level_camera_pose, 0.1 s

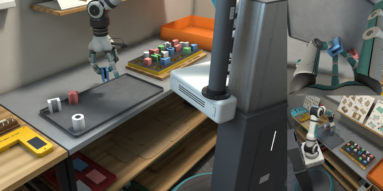R -174 503 1147, 0 100 0, -96 0 -27, 31, tips 0 -23 147, 110 -36 132, 14 19 147, -14 19 147, -109 -35 133. Base. Camera 1410, -1 48 88, 100 2 0
R456626537500600500404500473031t500500500i500500500m500500500r500500500l500500500 B500500500

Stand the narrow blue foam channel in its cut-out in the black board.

R458625540500600500401500486028t500502499m499499500r500498499l499499498
